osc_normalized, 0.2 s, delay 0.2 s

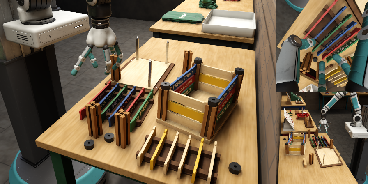R 463 -69 186, -1 1 -100, 100 0 -1, 59, tips 0 -37 146, 113 -37 129, 22 30 146, -22 30 147, -113 -37 129. Base. Camera 979 -702 558, -43 74 -51, 86 51 0

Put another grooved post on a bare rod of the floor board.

[0.113, -0.254, -0.022, -0.001, -0.002, -0.048, 0.25, 0.000, 0.000, 0.000, 0.000, 0.000, 0.000, 0.000, 0.000, 0.000, 0.000, 0.000, 0.000, 0.000, 0.000, 0.000, 0.000, 0.000, 0.000]
